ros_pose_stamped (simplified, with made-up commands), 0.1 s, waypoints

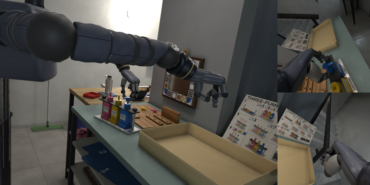R 688 -331 297, 43 1 -90, 90 -1 43, 0, tips 21 44 80, 18 47 124, 6 44 75, -10 40 66, -22 39 60. L 466 145 177, 0 -1 -100, -72 69 -1, 39, tips 15 -20 124, 24 -74 125, 6 -74 125, -10 -40 63, -22 -40 56. Base. Camera 357 -963 456, 14 97 -22, 99 -11 12
right_pose: {position: {x: 0.6883, y: -0.3310, z: 0.2968}, orientation: {x: 0.691, y: 0.689, z: 0.159, w: 0.152}}
right_gripper: {position: 0.0000}
right_thumb: {thumb_x: 0.0211, thumb_y: 0.0437, thumb_z: 0.0803}
right_index: {index_x: 0.0177, index_y: 0.0470, index_z: 0.1243}
right_middle: {middle_x: 0.0058, middle_y: 0.0437, middle_z: 0.0746}
right_ring: {ring_x: -0.0103, ring_y: 0.0402, ring_z: 0.0658}
right_little: {little_x: -0.0221, little_y: 0.0390, little_z: 0.0597}
left_pose: {position: {x: 0.4657, y: 0.1445, z: 0.1773}, orientation: {x: 0.394, y: -0.919, z: 0.006, w: 0.001}}
left_gripper: {position: 0.0391}
left_thumb: {thumb_x: 0.0151, thumb_y: -0.0199, thumb_z: 0.1237}
left_index: {index_x: 0.0241, index_y: -0.0737, index_z: 0.1251}
left_middle: {middle_x: 0.0059, middle_y: -0.0743, middle_z: 0.1252}
left_ring: {ring_x: -0.0098, ring_y: -0.0403, ring_z: 0.0625}
left_little: {little_x: -0.0217, little_y: -0.0399, little_z: 0.0564}
base: {forward: 0.0000, left: 0.0000, turn_left: 0.000}

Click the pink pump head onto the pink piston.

right_pose: {position: {x: 0.6884, y: -0.3314, z: 0.2970}, orientation: {x: 0.691, y: 0.689, z: 0.159, w: 0.152}}
right_thumb: {thumb_x: 0.0211, thumb_y: 0.0439, thumb_z: 0.0800}
right_index: {index_x: 0.0176, index_y: 0.0472, index_z: 0.1239}
right_ring: {ring_x: -0.0103, ring_y: 0.0402, ring_z: 0.0657}
right_little: {little_x: -0.0225, little_y: 0.0383, little_z: 0.0600}
left_pose: {position: {x: 0.4665, y: 0.1453, z: 0.1869}, orientation: {x: 0.394, y: -0.919, z: 0.000, w: 0.000}}
left_gripper: {position: 0.0387}
left_thumb: {thumb_x: 0.0152, thumb_y: -0.0196, thumb_z: 0.1247}
left_index: {index_x: 0.0240, index_y: -0.0740, index_z: 0.1253}
left_middle: {middle_x: 0.0059, middle_y: -0.0744, middle_z: 0.1252}
left_ring: {ring_x: -0.0098, ring_y: -0.0403, ring_z: 0.0645}
left_little: {little_x: -0.0216, little_y: -0.0400, little_z: 0.0580}
base: {forward: -0.0001, left: 0.0000, turn_left: 0.000}
